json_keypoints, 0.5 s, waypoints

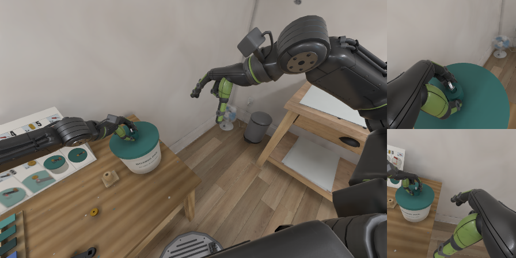R 392 -135 396, 0 39 -92, 95 28 12, 96, tips 15 -12 123, 24 105 124, 6 106 125, -10 40 66, -22 39 59. L 538 132 192, 7 -38 -92, -99 8 -11, 27, tips 16 -26 124, 24 -69 125, 6 -68 124, -10 -43 56, -22 -42 51. Base. Camera 98 -21 621, 68 -18 -71, -25 -97 0
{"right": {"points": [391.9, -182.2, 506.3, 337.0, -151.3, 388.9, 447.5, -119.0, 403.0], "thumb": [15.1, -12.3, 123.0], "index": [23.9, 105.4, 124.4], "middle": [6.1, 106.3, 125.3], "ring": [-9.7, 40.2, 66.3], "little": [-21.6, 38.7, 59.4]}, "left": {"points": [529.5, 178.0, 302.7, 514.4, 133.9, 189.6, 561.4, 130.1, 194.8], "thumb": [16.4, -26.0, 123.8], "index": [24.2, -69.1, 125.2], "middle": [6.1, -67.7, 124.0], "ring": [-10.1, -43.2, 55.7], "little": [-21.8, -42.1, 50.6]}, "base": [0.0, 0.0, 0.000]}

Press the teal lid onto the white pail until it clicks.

{"right": {"points": [391.7, -183.0, 506.0, 337.0, -151.3, 388.6, 447.4, -119.0, 403.2], "thumb": [14.9, -12.0, 123.1], "index": [23.1, 105.6, 124.3], "ring": [-9.6, 40.4, 66.5], "little": [-21.5, 38.7, 59.3]}, "left": {"points": [529.2, 176.3, 285.7, 519.7, 133.7, 172.8, 552.3, 131.3, 175.7], "thumb": [18.6, -61.4, 109.5], "index": [21.2, -50.5, 119.2], "middle": [5.5, -52.8, 118.3], "ring": [-10.3, -43.5, 55.5], "little": [-21.4, -42.1, 50.6]}, "base": [-0.5, 0.4, 0.000]}
